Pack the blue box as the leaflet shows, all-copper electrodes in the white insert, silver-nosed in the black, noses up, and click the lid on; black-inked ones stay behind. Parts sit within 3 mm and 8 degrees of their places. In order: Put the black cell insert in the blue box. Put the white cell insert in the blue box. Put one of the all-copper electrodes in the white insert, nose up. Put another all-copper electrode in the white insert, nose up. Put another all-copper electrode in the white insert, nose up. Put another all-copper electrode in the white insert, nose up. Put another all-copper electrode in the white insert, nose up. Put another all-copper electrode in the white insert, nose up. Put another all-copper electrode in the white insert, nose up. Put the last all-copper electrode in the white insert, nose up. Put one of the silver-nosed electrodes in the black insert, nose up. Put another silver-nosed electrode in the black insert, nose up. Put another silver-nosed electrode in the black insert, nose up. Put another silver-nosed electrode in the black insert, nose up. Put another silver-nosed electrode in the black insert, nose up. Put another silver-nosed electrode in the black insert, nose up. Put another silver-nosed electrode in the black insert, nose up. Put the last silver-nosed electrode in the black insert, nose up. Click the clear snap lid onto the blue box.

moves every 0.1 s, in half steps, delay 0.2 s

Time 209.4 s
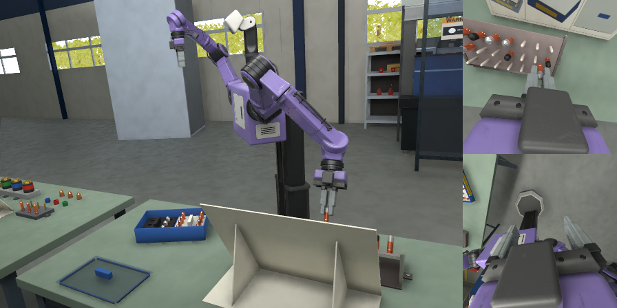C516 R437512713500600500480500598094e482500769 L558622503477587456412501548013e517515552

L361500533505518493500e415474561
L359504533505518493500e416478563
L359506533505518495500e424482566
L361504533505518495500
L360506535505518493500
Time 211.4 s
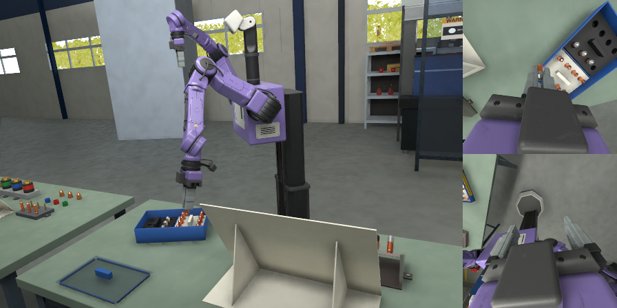C516 R436512713500600500480500598094e482500769 L446624536483597482455508589013e470516607

L400504589511540484500e499502506
L425502595511542484500e504494501
L451502597511542482500e508488499
L478506596511542484500e510484502
L495512588509538483500e510486500
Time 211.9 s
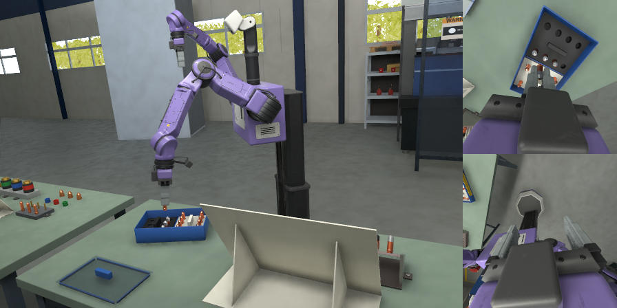C516 R436512713500600500480500598094e482500769 L427625554491599493483505598013e470516609

L506524574508532487500
L507532556506524489500
L507534534505516493500
L503530519
L501520506
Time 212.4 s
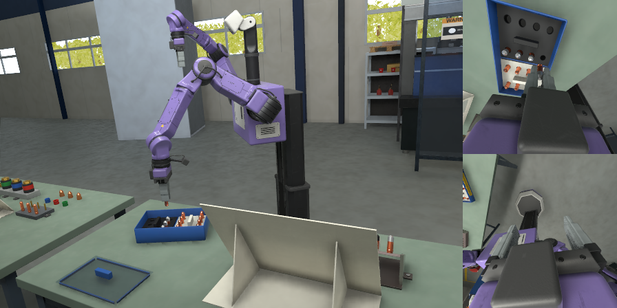C516 R436512713500600500480500598094e482500769 L427630568500600499505501600013e470516610

L500514502
L500506500
hold
hold
L502510500
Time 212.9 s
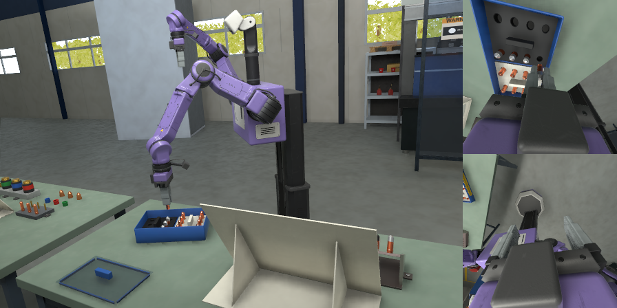C516 R436512713500600500480500598094e482500769 L427633569500600500506500600013e469517609

L504522499500500502500
L506540499
L504550499
L502552498
L500546498
L500540500
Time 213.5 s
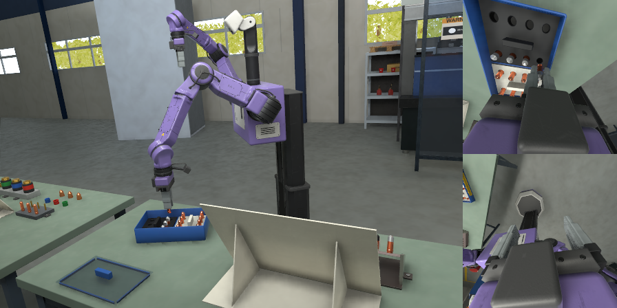C516 R436512713500600500480500598094e482500769 L427639569500600500506500600013e467521606

L502534502
L500530502
L500524500
L500516500
hold
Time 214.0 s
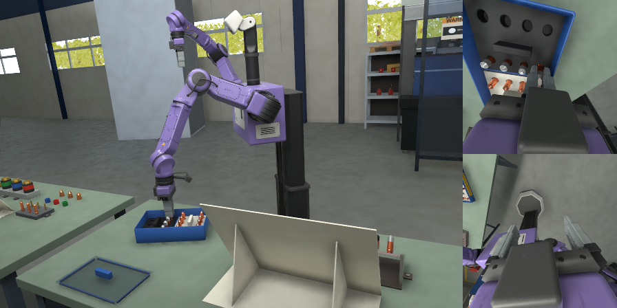C516 R436512713500600500480500598094e482500769 L427647569500600500506500600013e464526604

hold
hold
L500500500500500500515
L500500498500500500505
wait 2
L500500500
hold
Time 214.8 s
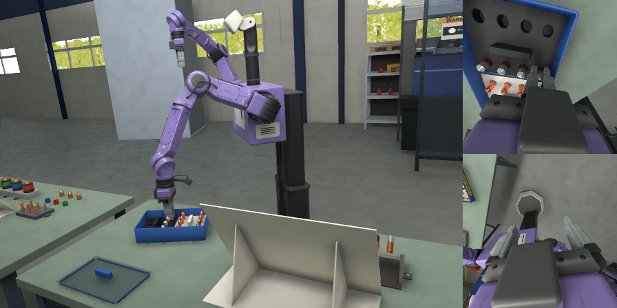C516 R436512713500600500480500598094e482500769 L427648569500600500506500600013e464526604

L500492500
L500478500e504488511
L505454497e513470516
L512428492500498500500
L530414477500496502500
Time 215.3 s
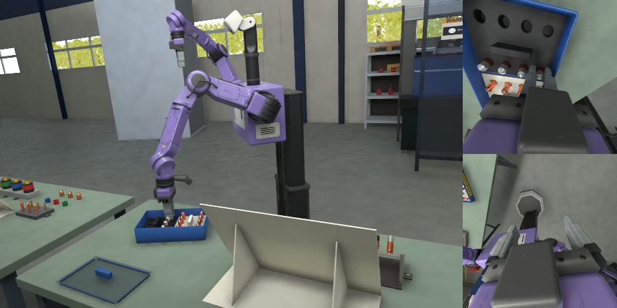C516 R436512713500600500480500598094e482500769 L428646569500600499506501600018e465525605

L557416453499492504500
L583430431497488504500
L597448417497484506500
L604460412497484506500e548450453
L606468410497484506500
